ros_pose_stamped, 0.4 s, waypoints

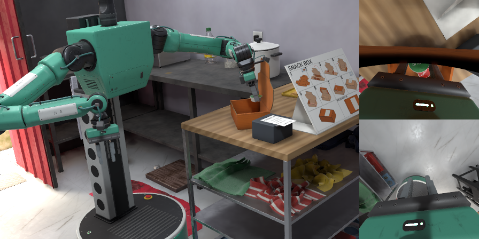R 383 -362 43, 10 -7 -99, -46 -89 2, 34. L 568 354 106, 21 14 -97, 57 -82 1, 53. Base. Camera 1542 -1185 629, -65 69 -32, 74 66 -10
right_pose: {position: {x: 0.3829, y: -0.3622, z: 0.0427}, orientation: {x: 0.970, y: -0.236, z: 0.057, w: 0.022}}
right_gripper: {position: 0.0342}
left_pose: {position: {x: 0.5676, y: 0.3535, z: 0.1059}, orientation: {x: -0.946, y: -0.297, z: -0.123, w: 0.036}}
left_gripper: {position: 0.0528}
base: {forward: 0.0000, left: 0.0000, turn_left: 0.000}

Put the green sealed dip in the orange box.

right_pose: {position: {x: 0.3828, y: -0.3620, z: 0.0428}, orientation: {x: 0.970, y: -0.236, z: 0.058, w: 0.023}}
left_pose: {position: {x: 0.5637, y: 0.3529, z: 0.0787}, orientation: {x: -0.946, y: -0.297, z: -0.123, w: 0.036}}
left_gripper: {position: 0.0504}
base: {forward: 0.0001, left: 0.0001, turn_left: 0.000}
